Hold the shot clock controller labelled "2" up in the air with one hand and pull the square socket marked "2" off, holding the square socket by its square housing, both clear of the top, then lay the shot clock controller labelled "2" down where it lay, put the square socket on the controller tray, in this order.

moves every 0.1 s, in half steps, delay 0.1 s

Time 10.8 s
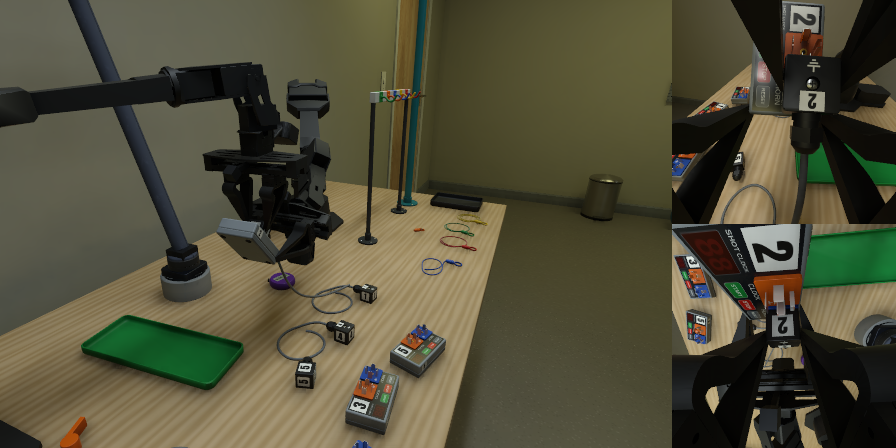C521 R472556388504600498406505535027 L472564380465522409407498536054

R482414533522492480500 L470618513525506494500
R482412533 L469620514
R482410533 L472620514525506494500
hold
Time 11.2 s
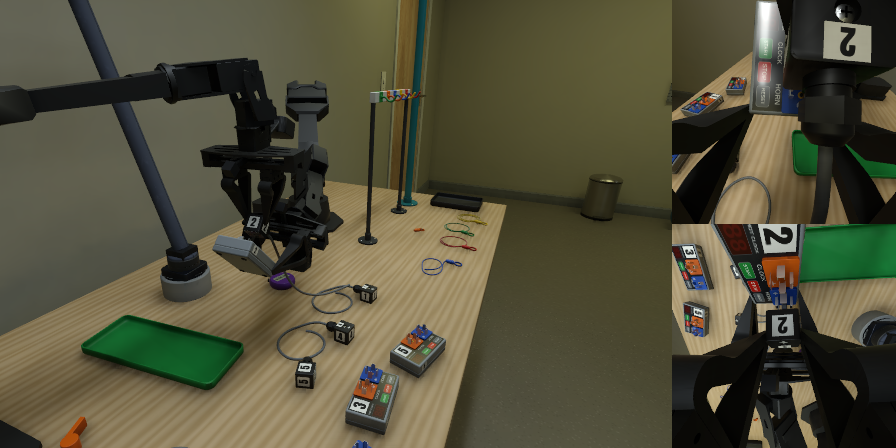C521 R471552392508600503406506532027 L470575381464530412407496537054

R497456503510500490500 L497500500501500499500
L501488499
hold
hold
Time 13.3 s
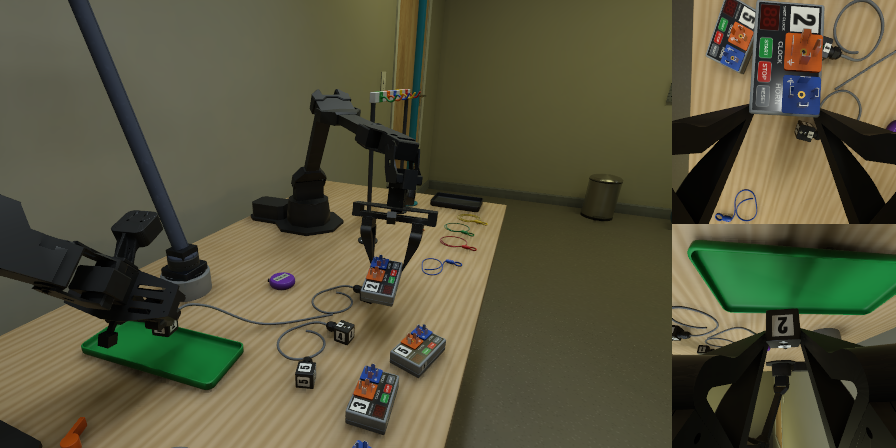C521 R435590375513576564402502519027 L528583410489598484406495533054

R497530497 L626500554534498483500
R501514499 L608520544528498486500
L574544530518498490500
L544556515
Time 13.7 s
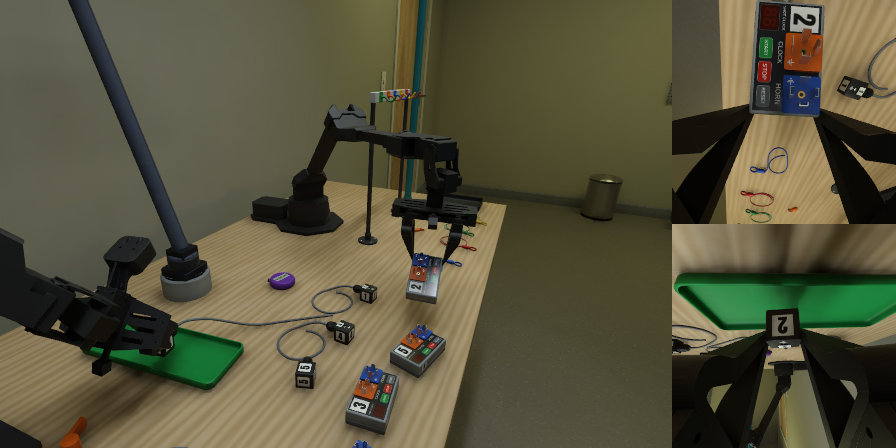C521 R433597374514574566402499522027 L550587420498600508405496531054

L518556504
L507556501499502496500
L506550503
L507544504
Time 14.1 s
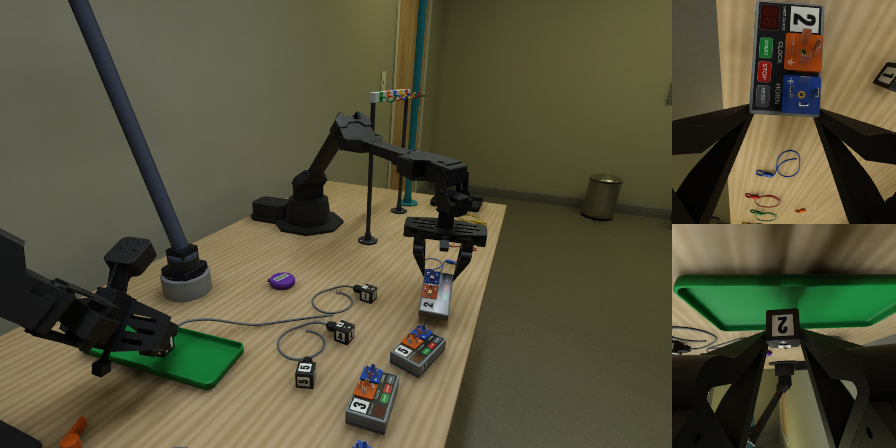C521 R433597374514574566402499522027 L553596422499599510405496531054

L506542506
L504542507
L503542506
L504540507
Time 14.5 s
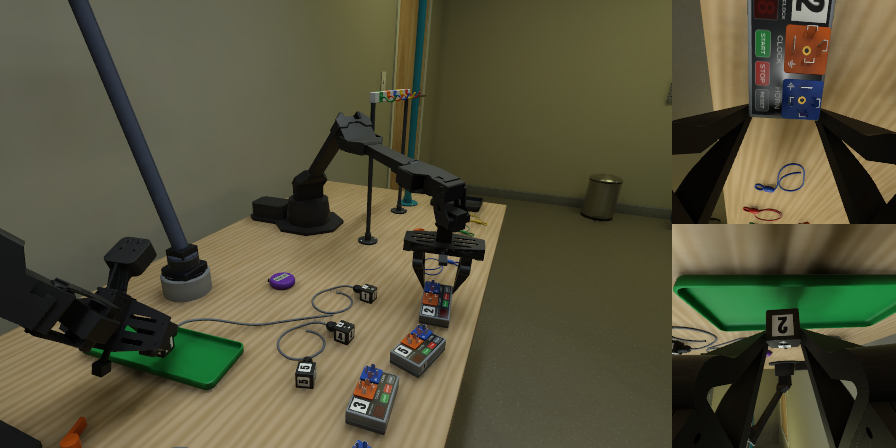C521 R433597374514574566402499522027 L554603422500600510405497531055

L504538507
L503534506
L503524503
L503520503
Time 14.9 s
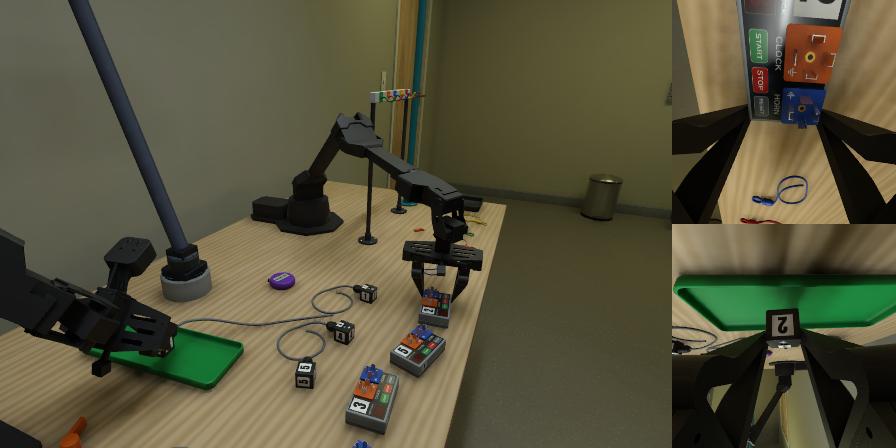C521 R433597374514574566402499522027 L554608423501600510405498532055

hold
hold
L501508504501496501512
R504500501 L501496504
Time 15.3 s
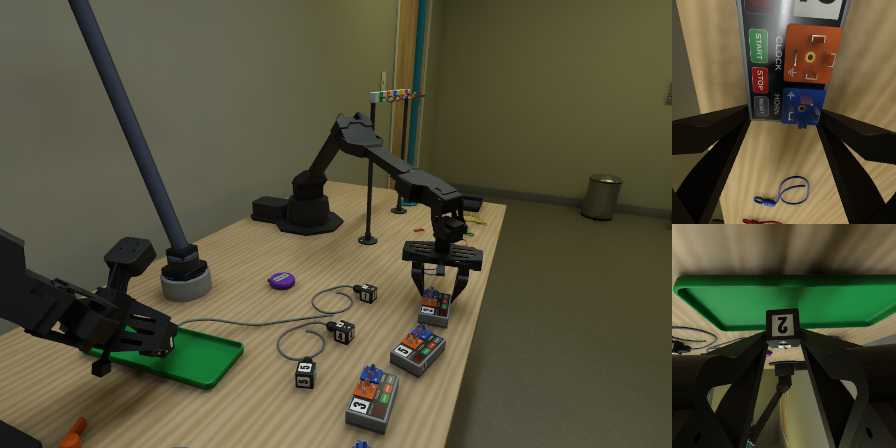C521 R433597374514574566402499522027 L554608423501600509406498533054

R507508504 L503474500500498500500
R509518508500502497500 L501458496497502500500
R510526513 L503434489
R509532514500502497500 L503408486
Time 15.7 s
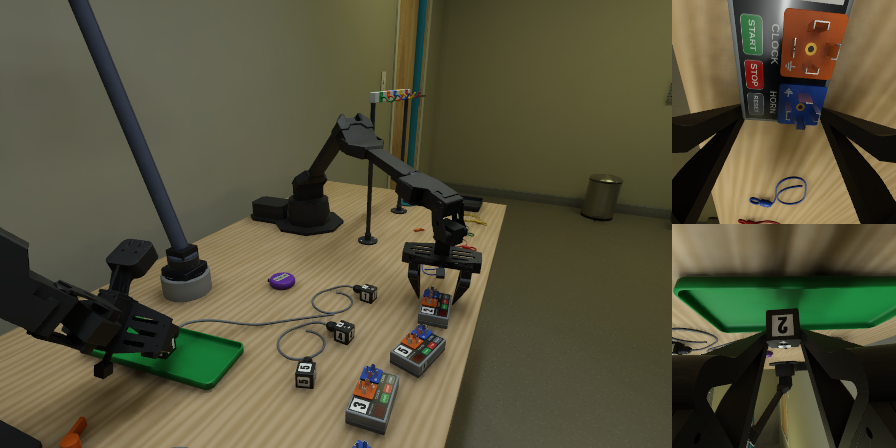C521 R434598374515573566402500522027 L554609424500599512405496532066

R509534511 L504376484493502496500
R507532507 L503354483
R504528504500504500500 L500344483
R501524501 L498348484
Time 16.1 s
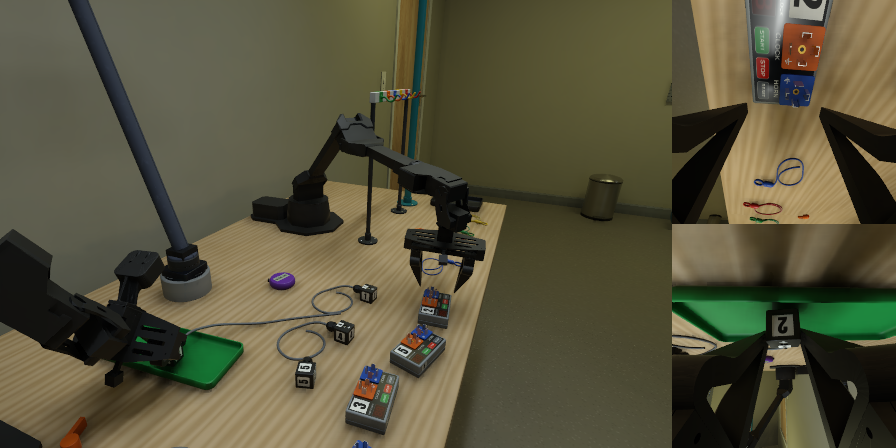C521 R435603376516573566402502522027 L554600424498599513405494532066

L498370487
R497512497499502501518 L500396489
R494510494
R497500497 L500458494
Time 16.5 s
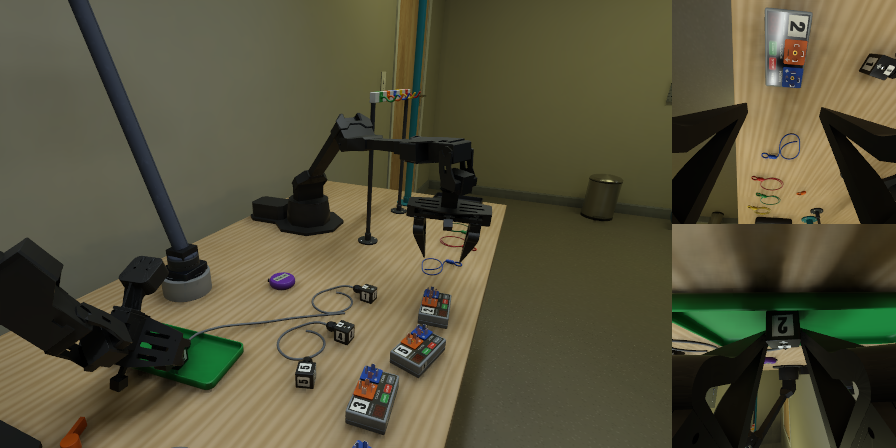C521 R435606376517573566403501523037 L554581422500599511405496532066

R499486499
R499472499
R500448492503498497500
R500424486
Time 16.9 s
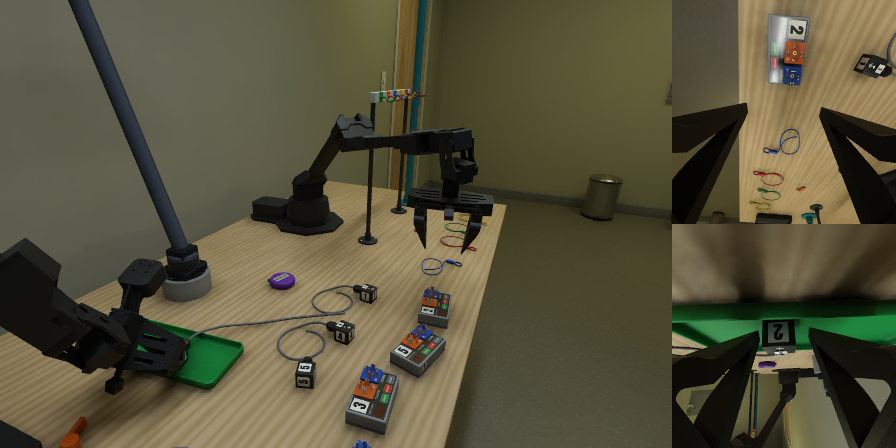C521 R434606375516574565403500524045 L554580422500599511405497532066

R501400476
R501386470
R500386466
R500396466
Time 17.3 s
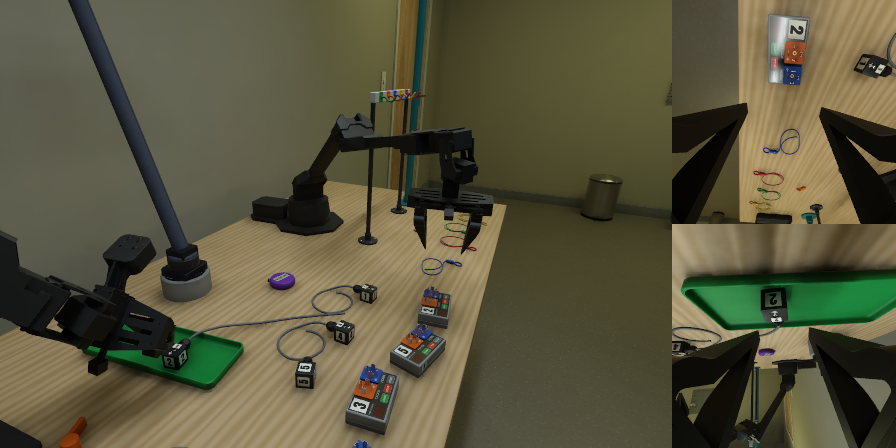C521 R433591371515573566403498525045 L554580422500599511405497532066

R500418472
R501440482499498493500
R504460490
hold
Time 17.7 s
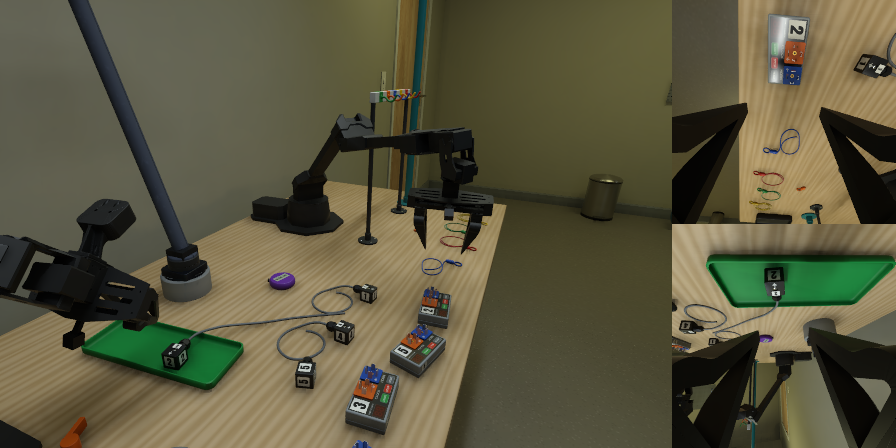C521 R432581367515574566403500523045 L554580422500599511405497532066

hold
hold
hold
hold
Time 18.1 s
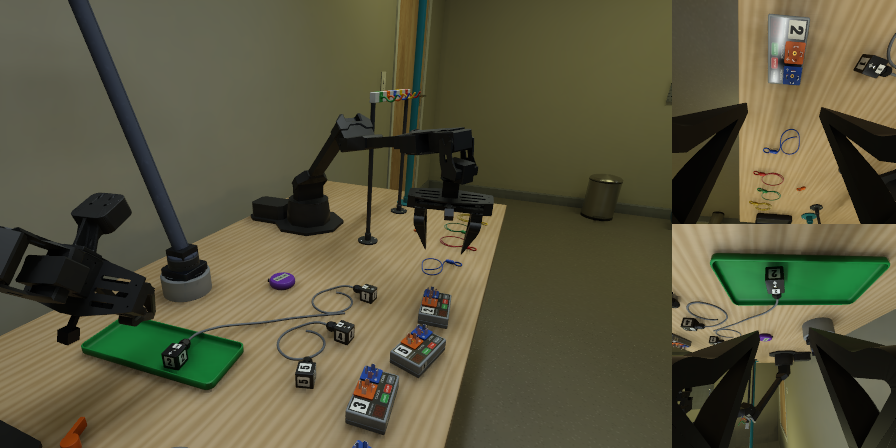C521 R432579366516574565403500523045 L554580422500599511405497532066

hold
hold
hold
hold
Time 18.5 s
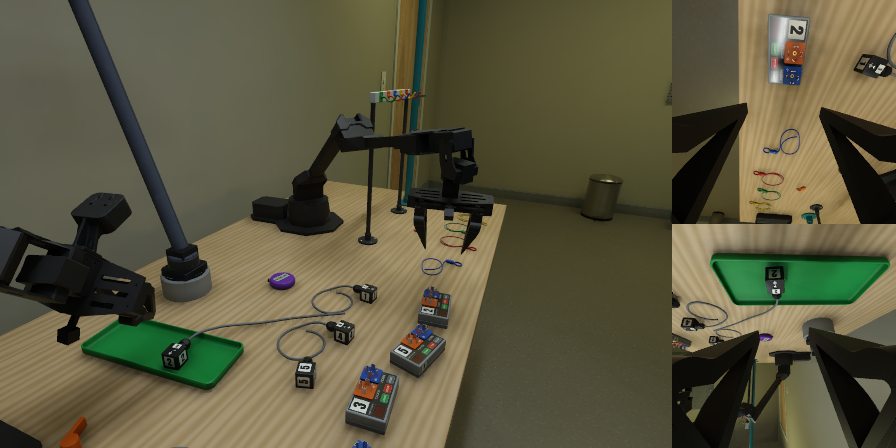C521 R432579366516574565403500523045 L554580422500599511405497532066

hold
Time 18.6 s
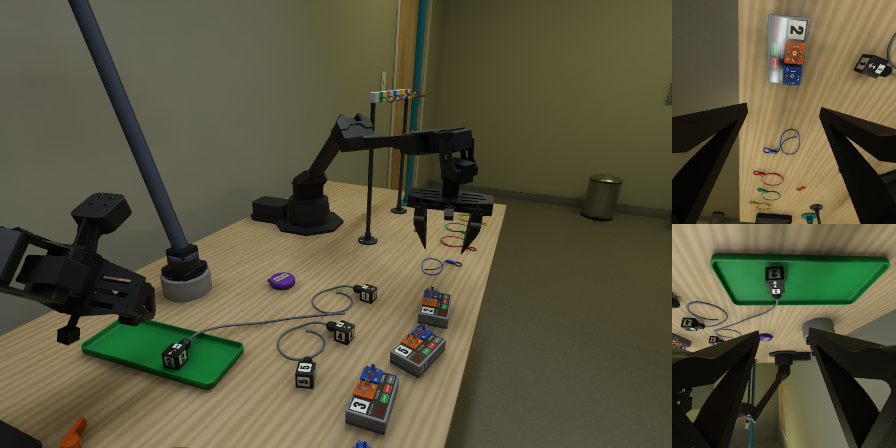C521 R432579366516574565403500523045 L554580422500599511405497532066

hold
hold
hold
hold
hold
hold
hold
hold
hold
hold
hold
hold
hold
hold
hold
hold
hold
hold
hold
hold
hold
hold
hold
hold
hold
hold
hold
hold
hold
hold
hold
hold
hold
hold
hold
hold
hold
hold
hold
hold
hold
hold
hold
hold
hold
hold
hold
hold
hold
hold
hold
hold
hold
hold
hold
hold
hold
hold
hold
hold
hold
R506488503
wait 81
done
